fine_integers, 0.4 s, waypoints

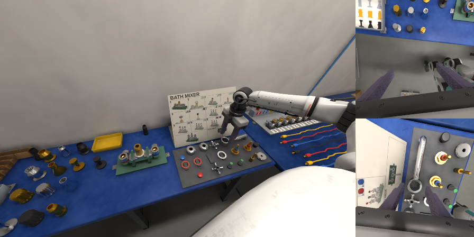R 392 -500 72, 0 0 -100, -97 22 0, 64. L 319 360 312, 0 0 -100, 0 -100 0, 128. Base. Head -30 40. Camera 144 -42 577, 66 -38 -64, -50 -87 0
39179,-49980,7168,-19556,24586,-23,6426,31943,35956,31166,31414,29,7,12800,0,0,0,-5212,6991

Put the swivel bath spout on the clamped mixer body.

39207,-49958,2597,-19447,24672,-19,6426,31942,35957,31166,31413,30,7,12800,-2,0,0,-5187,6985
